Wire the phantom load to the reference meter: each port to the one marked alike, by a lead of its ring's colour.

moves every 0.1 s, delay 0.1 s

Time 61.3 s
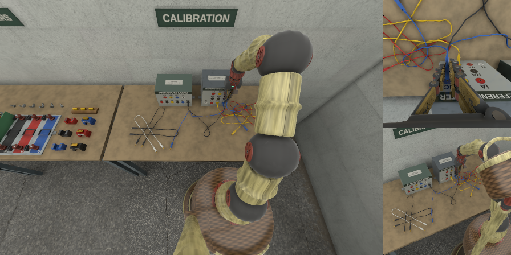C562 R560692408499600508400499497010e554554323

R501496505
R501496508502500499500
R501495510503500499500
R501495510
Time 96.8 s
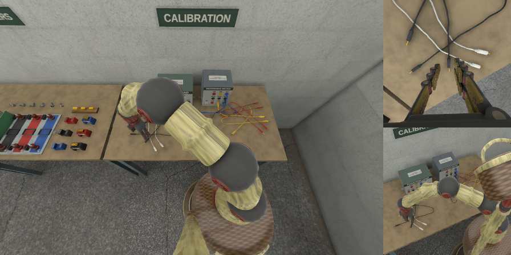C562 R426710347500600500584500446035e486566301

hold
R501498499
hold
hold
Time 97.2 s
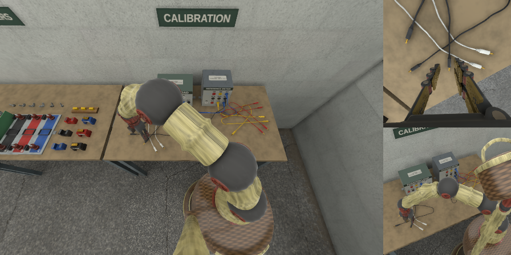C562 R425711346500600500584500446035e485567301

hold
R505510500500502500487
R508522501500503500500
R508527500500503500500
R503523500
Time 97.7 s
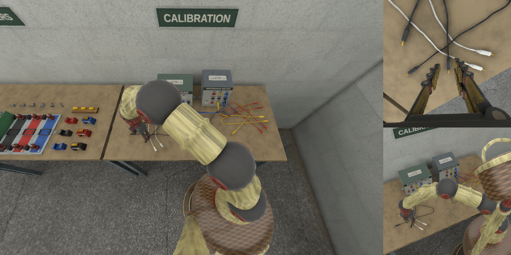C562 R426716346500600500583500444035e484570303

R502517499
R501510499
R502504499
hold
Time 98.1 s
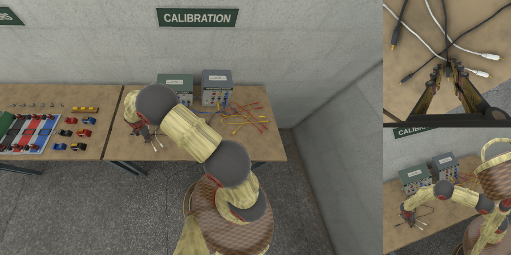C562 R427724346500600500582500443022e482575305

hold
R501499499
R501499499500500500479
hold
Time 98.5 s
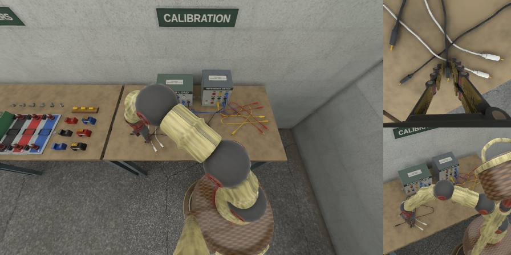C562 R427724347500600500582500443021e481575305

hold
hold
hold
hold
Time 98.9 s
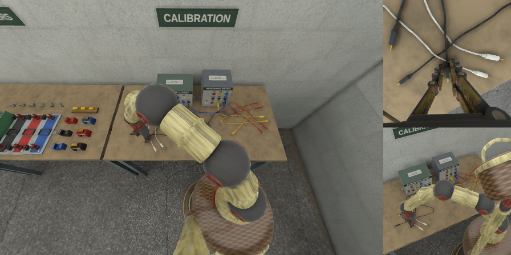C562 R427725347500600500582500443012e481575305

hold
hold
hold
hold
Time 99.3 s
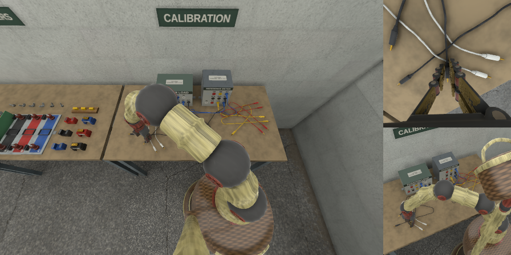C562 R427725347500600500582500443011e481575305

R501488499500501500500
R504476500500503500500
R514462505500509500500
R527455510499516500500
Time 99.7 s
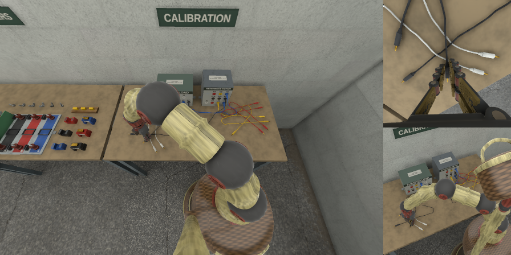C562 R429719347500600500580500440011e483572304

R538456516499522501500
R545463519499525500500
R549470520499527500500
R550473521499528500500
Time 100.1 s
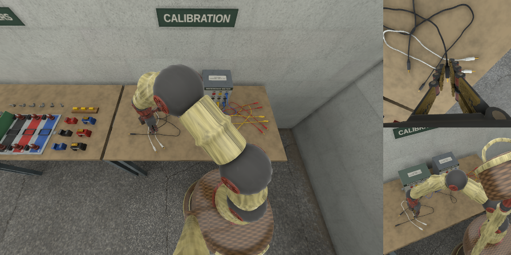C562 R444702354498600499557501418011e496559303

R551477521500529500500
R552479521500530499500
R552482521500531499500
R552483522500532500500
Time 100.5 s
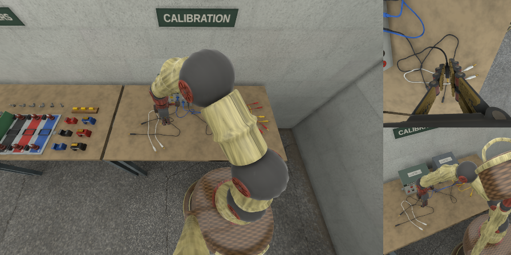C562 R465693363497600500517500401011e510551303

R552485522500532500500
R553486522500532500500
R553488521500533500500
R553488522500533500500
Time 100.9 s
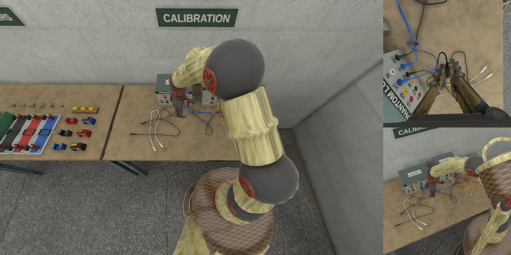C562 R486687373496600501470500405011e522547303

R553490522500532500500
R553491522501532500500
R554492522501531499500
R554493522501531499500
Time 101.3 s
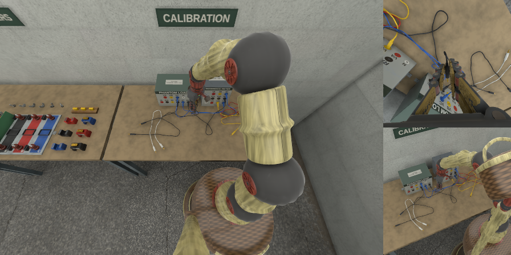C562 R508684383495600503429499429011e532545305

R555495523501530500500
R556497524501529500500
R557500525501527499500
R555505524501525499500
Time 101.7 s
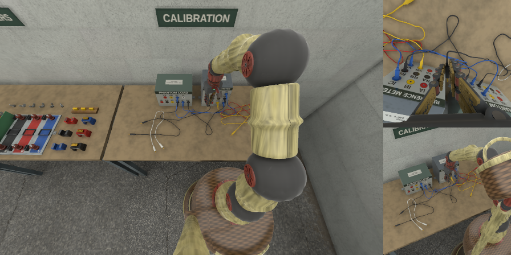C562 R534682394497600505404499471011e543546310

R548516522501523499500
R540528518501520499500
R523538512501512499500
R508540506501505499500
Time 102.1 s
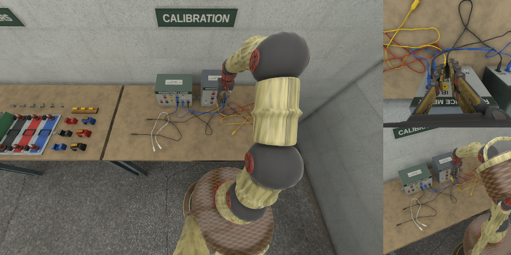C562 R549693402499600506400499498011e549554320

R500532501
R498519500
R499508499
hold
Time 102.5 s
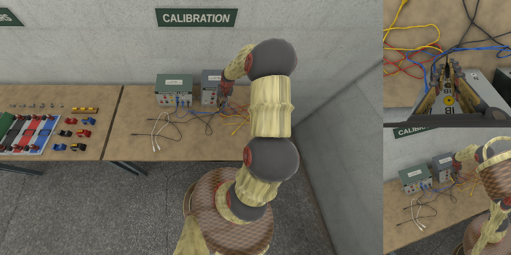C562 R550703403500600507400500499011e549559324

hold
hold
hold
hold
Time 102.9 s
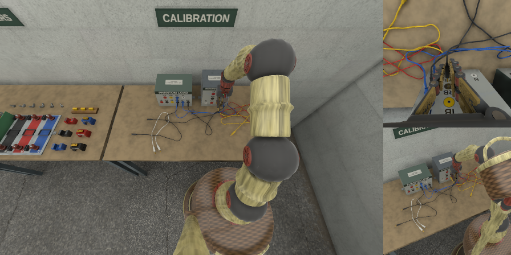C562 R550703403500600507400500499011e549559325

R499498499
hold
hold
hold
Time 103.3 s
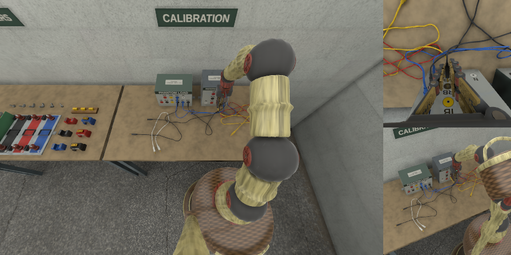C562 R549703403500600507400500499011e549559325

R501499504500499500500
R501498508500498500500
R501498509
R501498507
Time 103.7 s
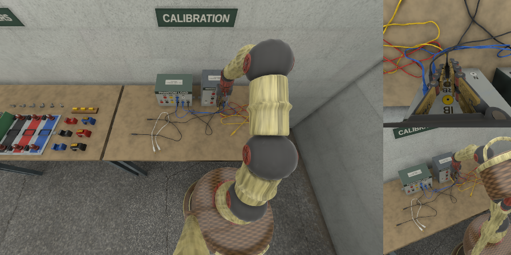C562 R549703406500600507400500497011e549560326

R501498505501500500500
R500497505
hold
R500497502501500500500
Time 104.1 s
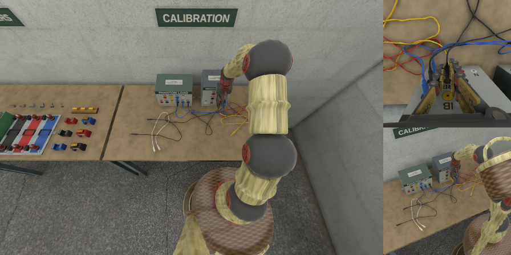C562 R549703408500600507400500497011e549561327

hold
hold
R501497504
R501497507502500500500
R501496510
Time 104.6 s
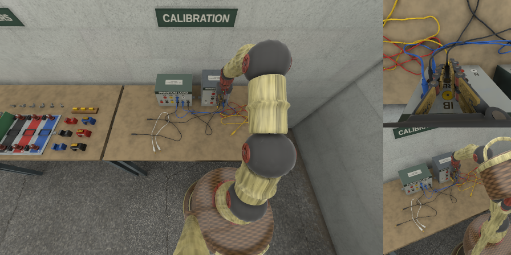C562 R550703409500600507400500497011e549562328

R500496510503500500500
R501495512
R501495514504500500500
R501495514
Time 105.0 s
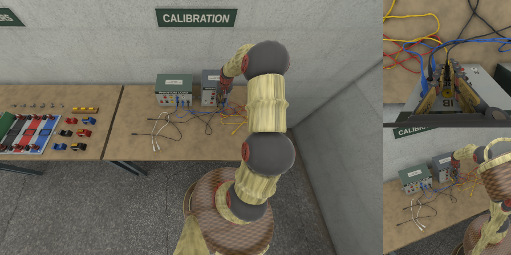C562 R549703412500600507400500497011e549563330

hold
hold
R501497504502500500500
R500498499500500500510
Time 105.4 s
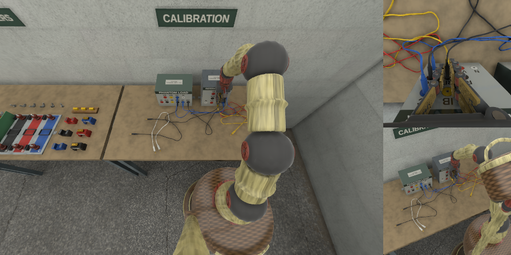C562 R549703412500600507400500497011e549563331

R500499498
hold
hold
hold
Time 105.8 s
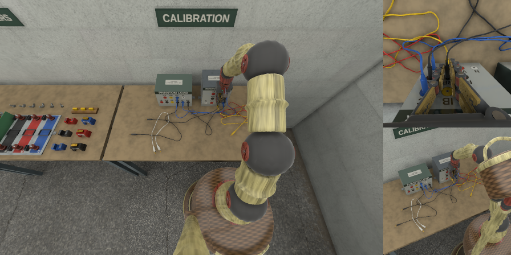C562 R549704411500600507400500497015e549563329

R501497498
R501495498
R501488497
R501477496
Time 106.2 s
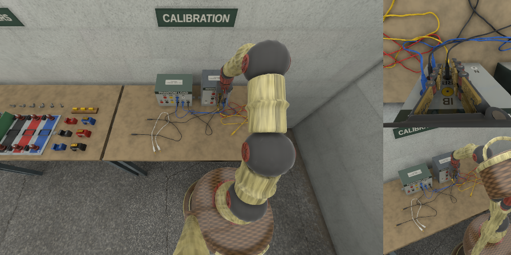C562 R549703410500600507400500497021e549562328

R504461491500502500500
R511452486499506500513
R530460483499514500500
R548477482499522501500
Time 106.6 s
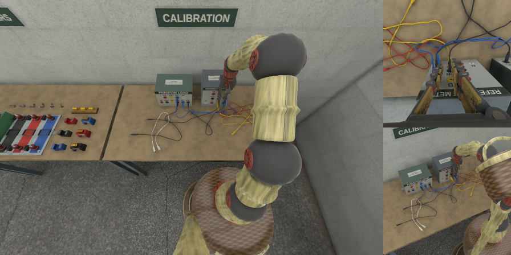C562 R553687406500600507400500503021e550554320

R558492485498528501500
R559500488498531501500
R557506489498533500500
R556510489498534500500
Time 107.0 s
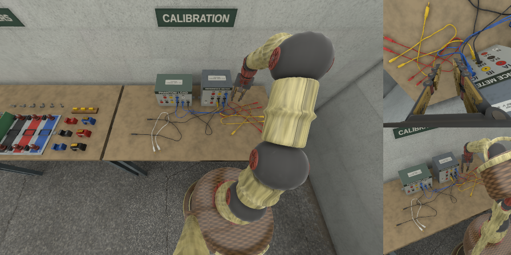C562 R579685401501600505413499549034e561551316

R554513489498534500500
R553516490499534500500
R552519491499534500500
R552522492499533501500
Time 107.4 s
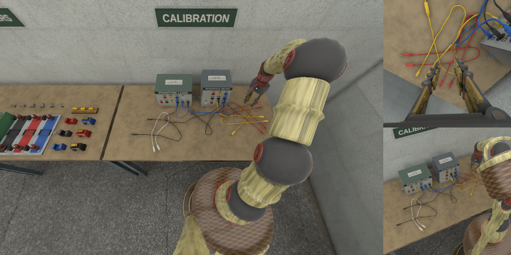C562 R602692397501600501448499585034e573557319

R551526492499532501500
R548529492500530500500
R541530493500524500500
R532528495500518500500
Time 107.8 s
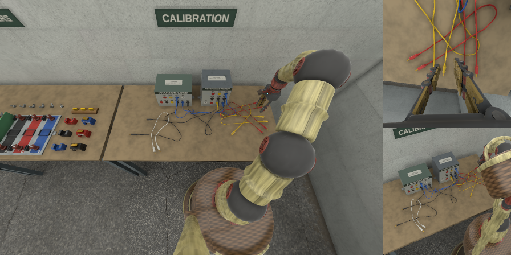C562 R622704394499600500488500599034e585567324

R520522497500511499500
R510514498
R503506498501501499500
hold
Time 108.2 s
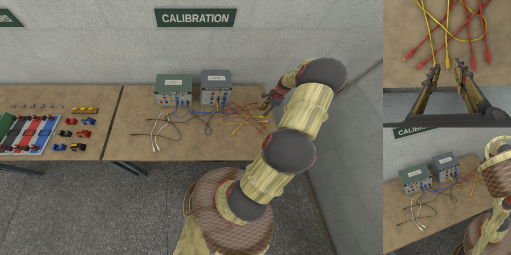C562 R628712394499600500499500600034e590572326

hold
hold
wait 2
R498498500
hold
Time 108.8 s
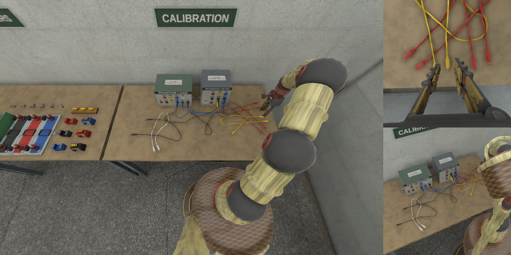C562 R628712394499600500499500600034e590572326

hold
hold
R497510499500499500488
R496523499
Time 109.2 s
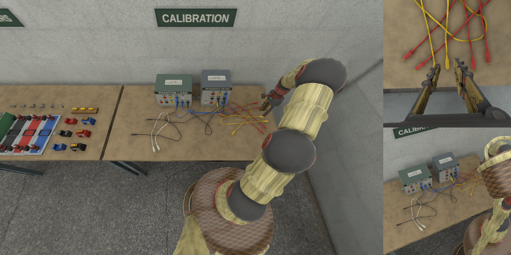C562 R628712394499600500499500600034e590572326

R496529499
R498525499
R499518498
R499511498
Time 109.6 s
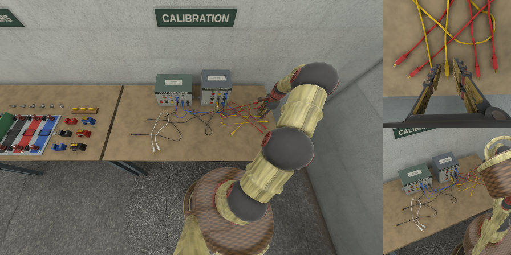C562 R627724394499600499498501600023e591580330

R499504499
R499501499500499499500
hold
R499501499500500500490
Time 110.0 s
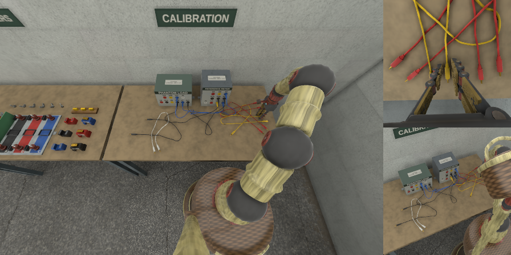C562 R627726395500600500497500600022e592581331

R499501498500500500490
R499501498500500500490
hold
R499501498500500500491
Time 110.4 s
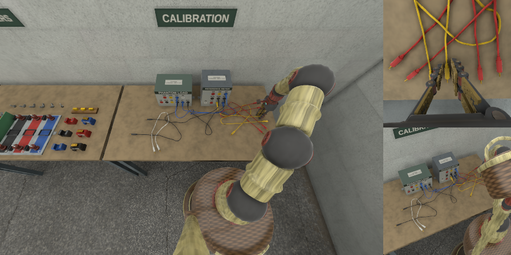C562 R627726394500600500497500600014e592581331

R499500498500500500488
hold
hold
hold
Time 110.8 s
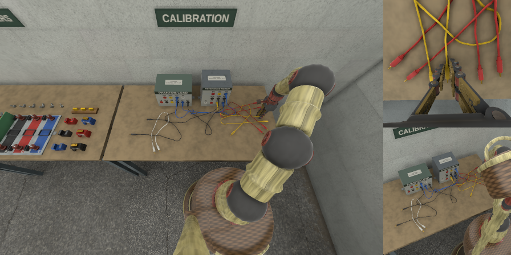C562 R627726394500600500497500600011e592581331

hold
R499489498
R497477499500497500500
R490458501500490499500
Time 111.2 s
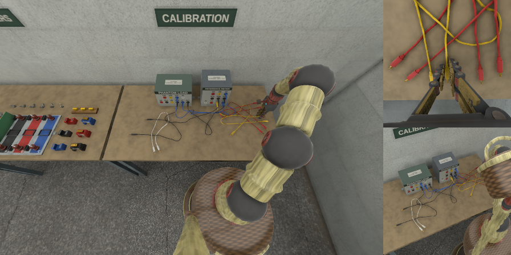C562 R627724394500600500497500600010e591578329

R480446501500482499500
R468444501500476499500
R459451502500473499500
R453458504500471499500
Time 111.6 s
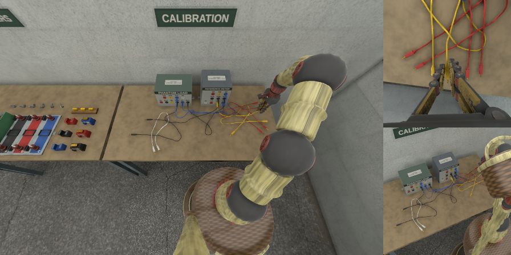C562 R619706395501600501474499597010e583566324

R450463505500469499500
R447468505500468499500
R445472505500468500500
R442475505500468500500
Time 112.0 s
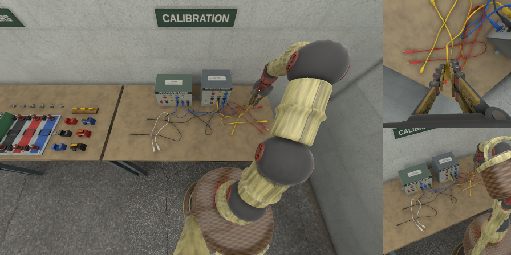C562 R599690397503600503435500576010e570555318

R441478505501468500500
R440482505501468500500
R439486505501470500500
R437493507501472500500
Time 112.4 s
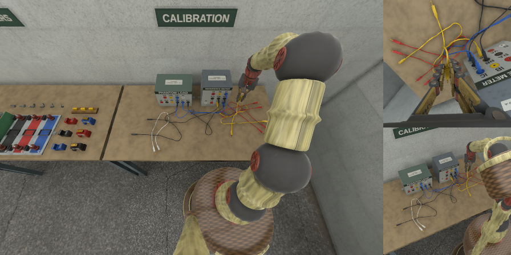C562 R575681399503600505408500538010e559549313

R439500507501475501500
R455516506501482501500
R475528505501489501500
R491528502501494501500
